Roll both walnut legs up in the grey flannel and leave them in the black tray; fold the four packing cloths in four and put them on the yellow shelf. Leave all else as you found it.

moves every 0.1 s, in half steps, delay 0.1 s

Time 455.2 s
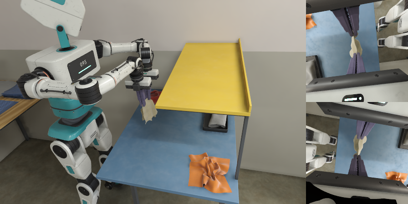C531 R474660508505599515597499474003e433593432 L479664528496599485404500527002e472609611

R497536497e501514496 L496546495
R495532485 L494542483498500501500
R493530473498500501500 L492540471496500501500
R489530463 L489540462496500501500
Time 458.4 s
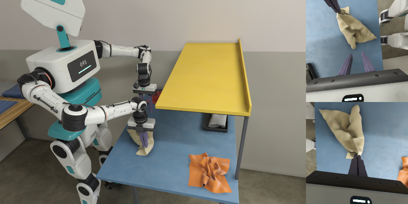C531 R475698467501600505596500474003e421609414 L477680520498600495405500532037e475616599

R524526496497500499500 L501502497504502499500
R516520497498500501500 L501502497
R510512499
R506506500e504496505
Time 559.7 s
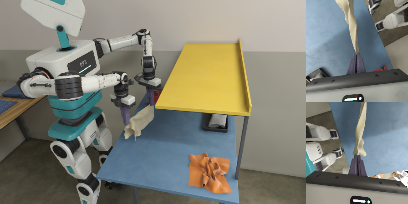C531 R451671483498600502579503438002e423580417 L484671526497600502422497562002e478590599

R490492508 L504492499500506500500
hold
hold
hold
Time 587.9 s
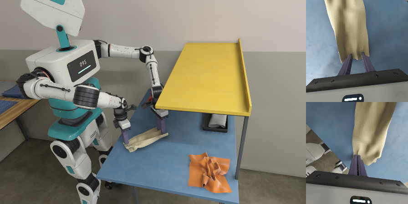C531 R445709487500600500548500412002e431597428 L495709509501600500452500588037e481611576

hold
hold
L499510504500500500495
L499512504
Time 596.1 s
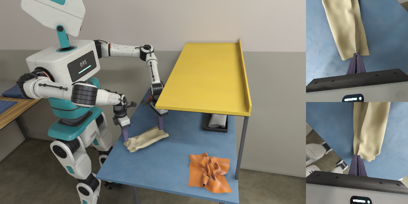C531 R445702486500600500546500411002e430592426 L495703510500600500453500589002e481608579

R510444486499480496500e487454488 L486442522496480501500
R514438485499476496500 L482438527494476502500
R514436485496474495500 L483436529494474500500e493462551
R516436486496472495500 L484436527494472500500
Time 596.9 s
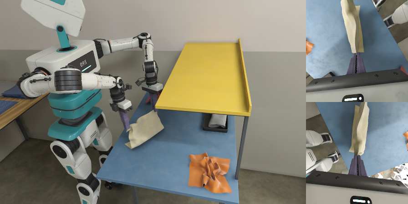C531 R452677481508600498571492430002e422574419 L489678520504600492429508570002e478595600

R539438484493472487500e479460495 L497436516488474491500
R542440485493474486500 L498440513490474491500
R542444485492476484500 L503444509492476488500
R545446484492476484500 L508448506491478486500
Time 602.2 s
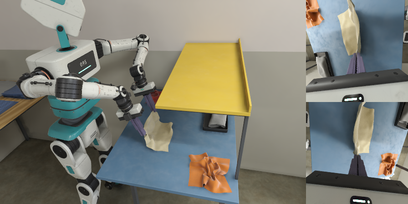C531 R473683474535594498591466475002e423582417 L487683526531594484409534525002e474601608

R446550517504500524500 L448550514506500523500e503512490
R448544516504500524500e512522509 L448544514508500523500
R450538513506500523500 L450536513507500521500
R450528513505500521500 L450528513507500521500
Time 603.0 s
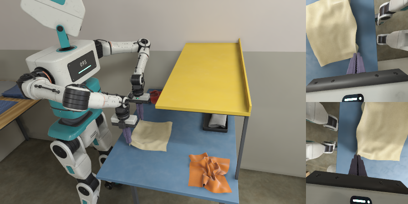C531 R450701480499600505596502474002e426593419 L464701532496600496404497527002e475607604

R491516503502500512500 L491516503504500511500
R502516499503500508500 L502516499503500508500
R508514497501500504500 L508514497502500506500
R508512497501500502500 L508510497
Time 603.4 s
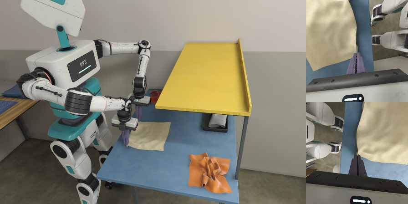C531 R447704481489599507596512474002e426597419 L461704533487599499404488526002e476609603

R508508497501500502500 L508508497
R506504498 L506504500
hold
hold
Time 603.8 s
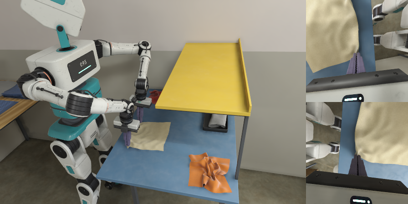C531 R448706481488599508596514474002e426599419 L462706532486599500405486527002e476610602

hold
R500500500500500500538 L500502500500500500537
hold
R500500500498500501500
hold
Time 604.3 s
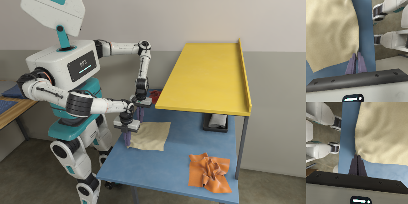C531 R448706481488599508596514474002e426599419 L462706532486599500405486526019e476610602

hold
R500498500 L497498499503500501500
hold
R500498500 L500498500
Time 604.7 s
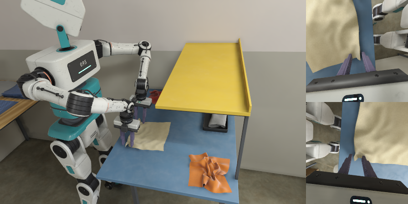C531 R448706481488599507596514474040e427598420 L462706532485599501405486526039e476610601

R500492500497500499500e504484505 L503492501499500498500
R499482498497500497500 L503484501500500494500
R501468497496500495500 L502470499499500492500
R503460497495500493504 L504458499500500494505
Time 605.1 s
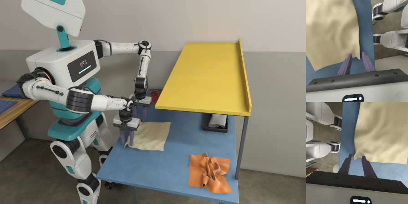C531 R448704481489599506596512474040e427596420 L462704533487599501404488526039e476609601

R511460496495500493500 L513460500502500493500
R521468495495500493500 L522468497501500491500
R538474489496500495500 L539474491499500492500
R555476483498500494500 L555476487500500494500e506478492
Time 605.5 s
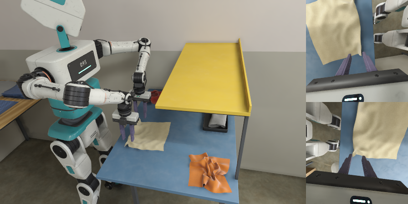C531 R450696480494600503596506473040e426590420 L465696532493600501404493526045e476605602

R563480480498500494500 L565480486500500494500
R564484478496500495500 L566484483500500494500
R554490483498500494500e506496511 L553490488
R537494489499500496500 L539492491499500496500
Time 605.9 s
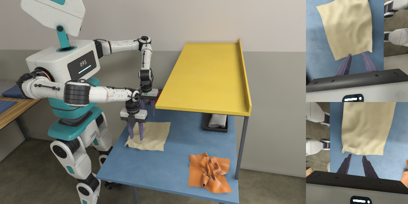C531 R463691475498600500596502473044e427588421 L478691529498600501404498526044e477601600

R519496493 L520496495
hold
hold
hold
R501508502499498498503 L498510501
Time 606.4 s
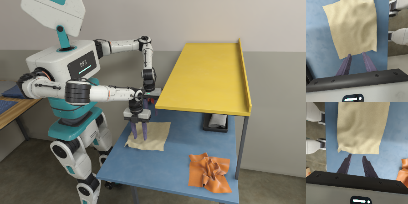C531 R468690474499600500596500473044e427588422 L483690528500600500404500526044e478601599

R503518503 L499518503500498500500
R503530503500498500500 L499528503
R505536502500496500500 L497534503500496500500
R504540505500494500500 L494540502500496500500
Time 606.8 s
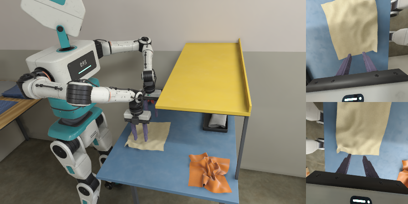C531 R469694474500600500597500474047e428590423 L483694528500600500403500525044e478603599

R505542507 L496542501499496498500
R504540505500496500500 L497542503499496498500e500514494
R503536503501496497500 L497536503500496500500
R503528503501496497500 L496526501
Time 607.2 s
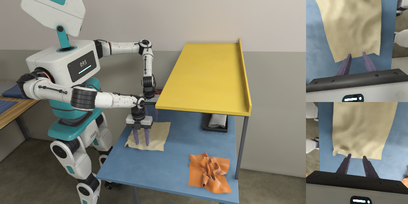C531 R470703475500600499598500478047e430597425 L482703529500600500402500522044e478607598

R503518503 L499518503500498500500
R501508502
R500502500 L498502501
hold
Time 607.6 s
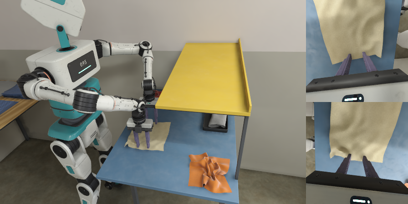C531 R470707476501600500598499480047e430600426 L482707529500600500402500521044e478609597

L500500500
L500502500
R502508499 L500508500
R502514499 L502514499
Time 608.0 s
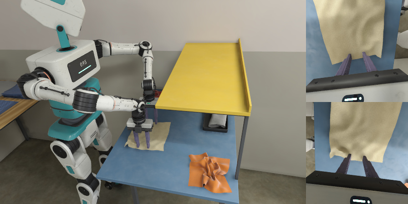C531 R470707476501600500598499479047e430600426 L481707529500600500402500521044e478609597

R500518500 L502516499
R500516500500500500497 L502514499
R500516500500500500509 L501516502
R500514500 L501514502
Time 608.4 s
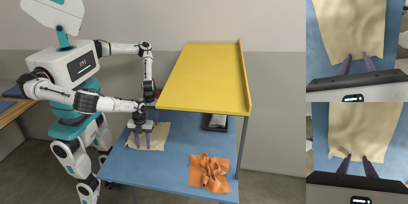C531 R470709476500600500598500479047e430601427 L482709529500600500402500521044e478610597

R500512500 L501512502
R500510500500500500490 L501510502
hold
R500508500500500500505 L501510502500500500497
L501508502
hold
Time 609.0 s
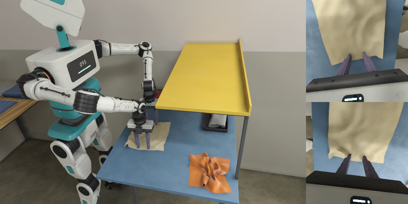C531 R470709476500600500598500479046e430601427 L482709529500600500402500521044e478610597

hold
L501510502500500500497
R500510500
R500510500500500500495 L501510502500500500497
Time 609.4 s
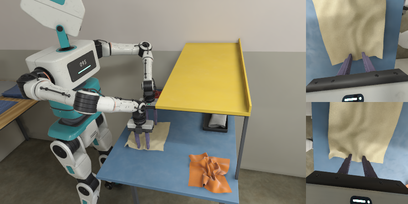C531 R470709476500600500598500479041e430601427 L482709529500600500402500521039e478610597

hold
hold
hold
R499510498500500500495 L501510502500500500495
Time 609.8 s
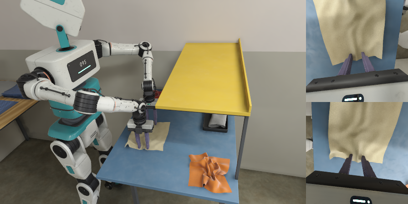C531 R471709476500600500598500479037e430601427 L482709529500600500402500521036e478610597

hold
R499510498500500500495 L501510502500500500495
hold
R499510498500500500495 L501510502500500500495
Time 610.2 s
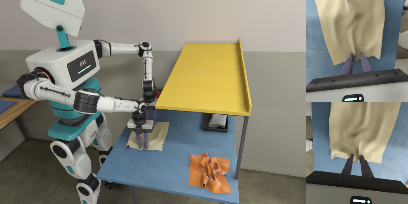C531 R470709476500600500598500479027e430601427 L481709529500600500402500521027e478610597

hold
R499510498500500500497 L501510502500500500497
hold
R499510498500500500497 L501510502500500500497
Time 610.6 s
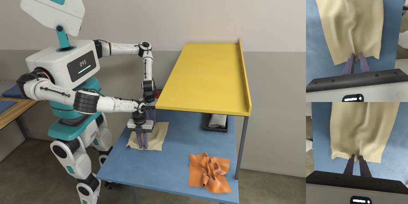C531 R470709476500600500598500479020e430601427 L481709529500600500402500521020e477610597

hold
R499510498500500500495 L501512502500500500495
hold
R499510498500500500494 L501510502500500500494
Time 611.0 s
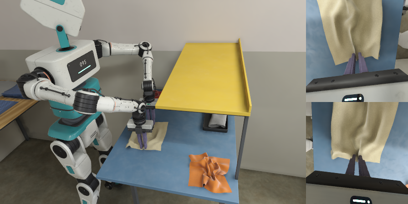C531 R470709476500600500598500479013e430601427 L481709529500600500402500521012e477610597

R499510498500500500494 L501510502500500500494
hold
hold
R497512499 L499512503
hold
R497510499
hold
hold
R497512499
hold
R497510499
hold
hold
R497512499
hold
R497510499
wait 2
R497512499
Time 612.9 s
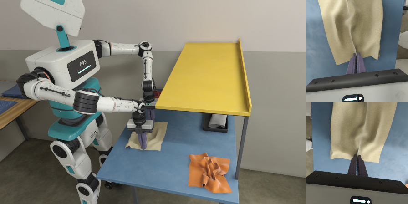C531 R471709476501600500598499479005e430601427 L482709529501600499402501521005e477610597

hold
R497510499
hold
hold
R497512499
hold
hold
R497510499
hold
hold
hold
R497512499
hold
hold
R497510499
hold
hold
R497512499
hold
R497510499
hold
hold
R497512499
hold
hold
R497510499
hold
hold
hold
R497512499
hold
hold
R497510499
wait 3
R497508499
R497506499 L499508503
R497502499 L499504503
R497496499 L499498503
R498488501500500500495 L499490503
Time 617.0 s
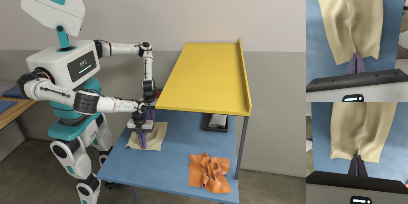C531 R470709476501600500598499479004e430601427 L482709529500600500402500521003e477610597

R498472501499504498500 L504474499502504499495
R497458499499508498500 L508458497501508497500
R493448498499510498500 L509446495499510498500
R489442498499512498500 L513440493499510496500
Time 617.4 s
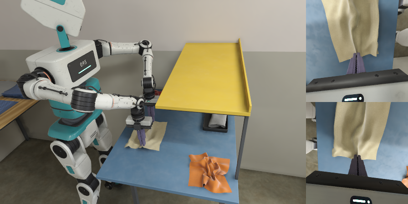C531 R470702476502600499597498476003e429598425 L483702529501600500403501525002e478607598

R490442497499514496500e492454488 L516444490498512494500
R492448496495516493500 L515450488497516492500
R492454494495520491500 L520452485497520491500
R492456494494522489500 L522454479494522489500
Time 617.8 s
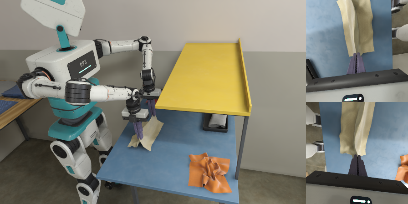C531 R468690475506600497593493465003e427588422 L486690526506600498406506535002e478602600

R491456493494522489500 L525456474493524487500e500474500
R490458491492524490500 L526458472493524487500
R490460489492524488500 L527460467493524487500
R488462489493522487500 L530462464492522488500
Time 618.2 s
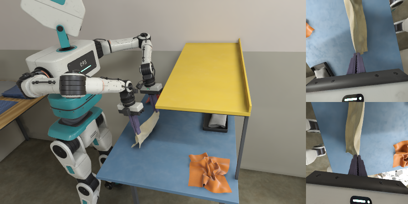C531 R466680473514599490585483450003e425580421 L491680521514599491415516550002e478597600

R488464491494522489500e491462505 L530464464494520489500
R490470491495520491500 L529470467494518489500
R493480492495514493500 L523478475495516491500
R496486495497510497500 L515486482496510495500
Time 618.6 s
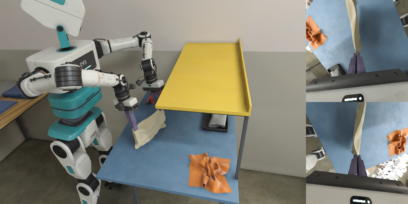C531 R463673471520597484575474438003e423572422 L497673513520597484425525561002e479594598

R497494497 L507494489
L503498497499502498500
R500500500
hold
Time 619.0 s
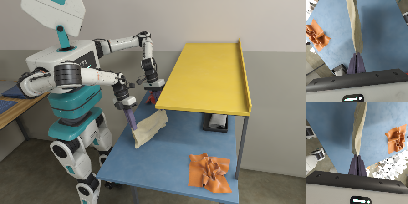C531 R463671471520596482572473436003e423571422 L499671512521596483428527563002e479594597

R500500500
hold
hold
hold
